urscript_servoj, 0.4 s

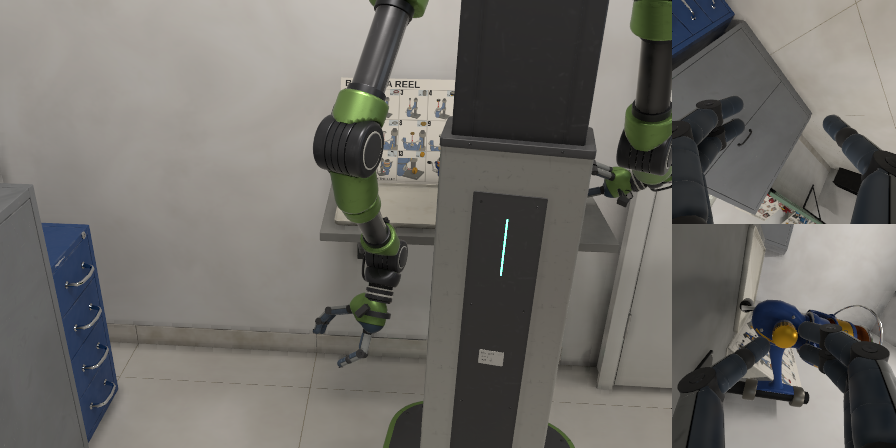R joints 21 11 61 53 -93 -141, 452 -148 854, -21 98 6, -35 -13 93, 26, tips 0 -22 145, 12 22 147, -12 21 147. L joints -16 -46 81 5 -67 85, -82 340 628, -23 66 -71, -54 -70 -47, 72, tips 0 45 145, 12 -44 146, -12 -44 146. Torso joints 668. Base. Camera -1307 1 1567, 86 23 -45, 26 -97 0
servoj([0.3734, 0.1920, 1.0617, 0.9262, -1.6262, -2.4561]) # right
rq_move(203) # right
set_thumb([0.000, -0.022, 0.145]) # right
set_index([0.012, 0.022, 0.147]) # right
set_middle([-0.012, 0.021, 0.147]) # right
servoj([-0.2774, -0.8019, 1.4187, 0.0933, -1.1643, 1.4869]) # left
rq_move(109) # left
set_thumb([0.000, 0.045, 0.145]) # left
set_index([0.012, -0.044, 0.146]) # left
set_middle([-0.012, -0.044, 0.146]) # left
set_torso([0.668])
set_base([0.000, 0.000, 0.0000])

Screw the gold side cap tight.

servoj([0.3945, 0.2113, 1.0362, 0.9176, -1.6394, -2.4740]) # right
rq_move(200) # right
set_thumb([0.000, -0.023, 0.146]) # right
set_index([0.012, 0.022, 0.146]) # right
set_middle([-0.012, 0.022, 0.147]) # right
servoj([-0.2765, -0.8018, 1.4187, 0.0926, -1.1643, 1.4866]) # left
rq_move(108) # left
set_thumb([0.000, 0.046, 0.145]) # left
set_index([0.012, -0.045, 0.146]) # left
set_base([0.000, 0.000, 0.0001])
